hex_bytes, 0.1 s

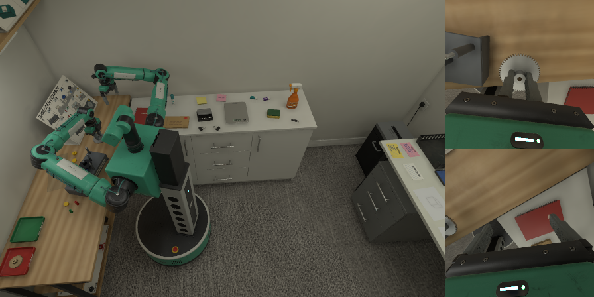R -750 1192 1362, -1 100 0, 28 0 96, 110. L -804 1294 1103, -1 100 0, 20 0 98, 20. Base. Camera 1406, 0 79 61, 100 0 0

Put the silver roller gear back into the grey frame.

8008008008008008000007F9731727800800800FFF800800800
